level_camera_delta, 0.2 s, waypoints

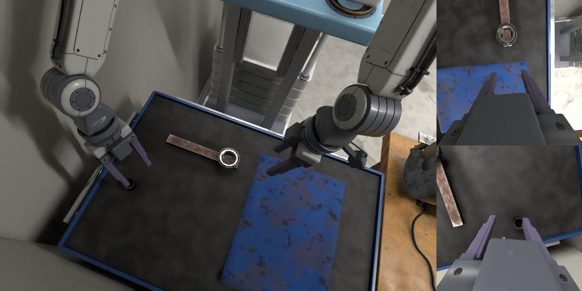R -149 571 203, 22 96 -18, -65 0 -76, 54. L 166 522 220, -24 97 9, 35 0 94, 50. Camera 629, 7 90 43, 100 -7 0

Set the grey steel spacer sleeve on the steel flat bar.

R472518490501500503500 L500500500
